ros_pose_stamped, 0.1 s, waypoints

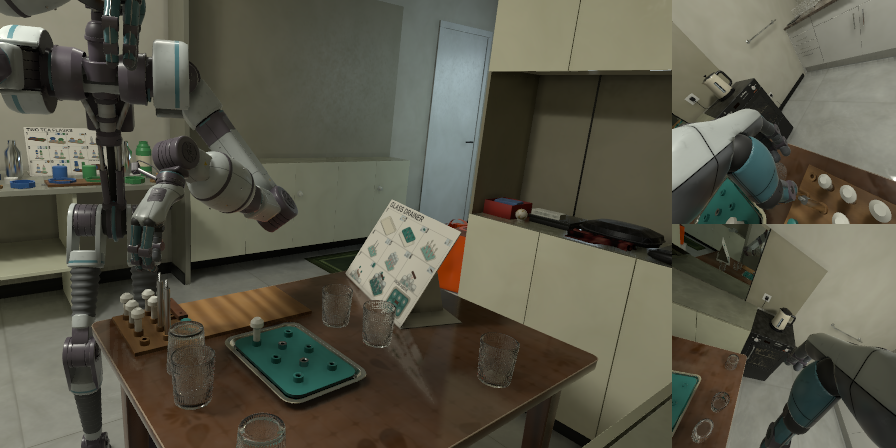R 683 123 621, 0 0 -100, 100 0 0, 119, tips 21 -14 152, 30 130 154, 6 130 155. L 527 145 204, -1 0 -100, -95 32 1, 42, tips 22 -27 153, 34 -89 154, 9 -89 155. Base. Camera 1634 207 572, -92 31 -24, 30 95 7
right_pose: {position: {x: 0.6826, y: 0.1233, z: 0.6208}, orientation: {x: 0.707, y: 0.707, z: 0.000, w: 0.000}}
right_gripper: {position: 0.1190}
right_thumb: {thumb_x: 0.0213, thumb_y: -0.0136, thumb_z: 0.1519}
right_index: {index_x: 0.0300, index_y: 0.1296, index_z: 0.1536}
right_middle: {middle_x: 0.0057, middle_y: 0.1303, middle_z: 0.1545}
left_pose: {position: {x: 0.5270, y: 0.1448, z: 0.2036}, orientation: {x: 0.585, y: -0.811, z: -0.004, w: 0.002}}
left_gripper: {position: 0.0417}
left_thumb: {thumb_x: 0.0216, thumb_y: -0.0269, thumb_z: 0.1530}
left_index: {index_x: 0.0339, index_y: -0.0891, index_z: 0.1541}
left_middle: {middle_x: 0.0091, middle_y: -0.0890, middle_z: 0.1546}
base: {forward: 0.0000, left: 0.0000, turn_left: 0.000}

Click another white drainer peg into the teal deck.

right_pose: {position: {x: 0.6829, y: 0.1235, z: 0.6213}, orientation: {x: 0.707, y: 0.707, z: -0.001, w: 0.000}}
left_pose: {position: {x: 0.5130, y: 0.1136, z: 0.1552}, orientation: {x: 0.583, y: -0.813, z: -0.006, w: 0.005}}
left_gripper: {position: 0.0415}
left_thumb: {thumb_x: 0.0218, thumb_y: -0.0268, thumb_z: 0.1530}
left_middle: {middle_x: 0.0091, middle_y: -0.0889, middle_z: 0.1550}
